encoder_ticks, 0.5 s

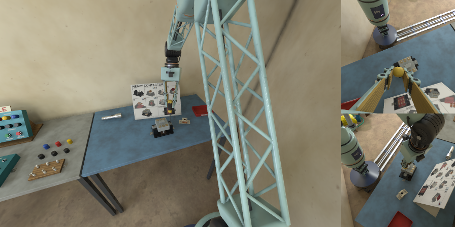R joints 8 35 93 6 67 -158, 748 -69 242, -24 13 -96, 54 84 -2, 31. Torso joints 143. Base. Head -20 38. Camera 61 180 725, 74 -27 -61, -34 -94 0
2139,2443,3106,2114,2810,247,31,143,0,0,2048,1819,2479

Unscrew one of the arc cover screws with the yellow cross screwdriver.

2174,2411,3159,2196,2747,525,0,143,0,0,2048,1819,2479
